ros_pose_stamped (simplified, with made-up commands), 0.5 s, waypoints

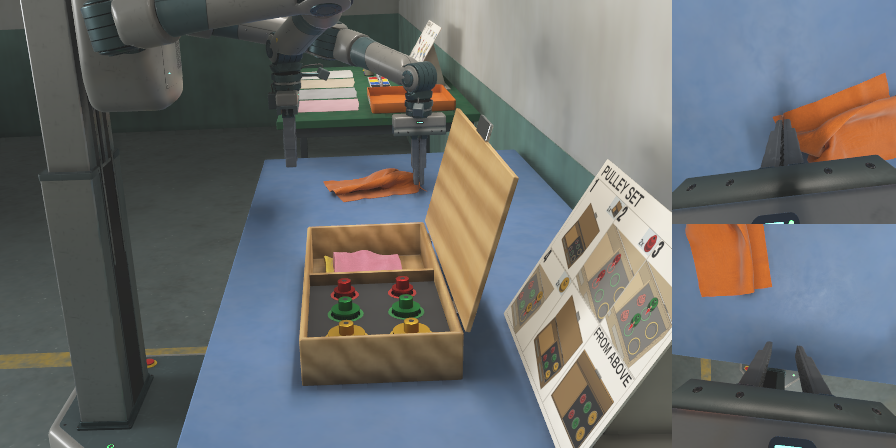R 392 -38 928, 0 0 -100, 2 -100 0, 44. L 703 85 831, -1 0 -100, -100 -3 1, 2. Base. Camera 518 -1786 1379, -1 94 -33, 100 0 -4
right_pose: {position: {x: 0.3923, y: -0.0381, z: 0.9283}, orientation: {x: -1.000, y: -0.008, z: 0.001, w: 0.001}}
right_gripper: {position: 0.0435}
left_pose: {position: {x: 0.7032, y: 0.0852, z: 0.8310}, orientation: {x: 0.719, y: -0.695, z: -0.001, w: 0.004}}
left_gripper: {position: 0.0023}
base: {forward: 0.0000, left: 0.0000, turn_left: 0.000}

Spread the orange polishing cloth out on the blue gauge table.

right_pose: {position: {x: 0.3945, y: -0.0369, z: 0.9276}, orientation: {x: -1.000, y: 0.001, z: 0.001, w: 0.001}}
left_pose: {position: {x: 0.7058, y: 0.0852, z: 0.8309}, orientation: {x: 0.715, y: -0.699, z: -0.001, w: 0.000}}
left_gripper: {position: 0.0000}
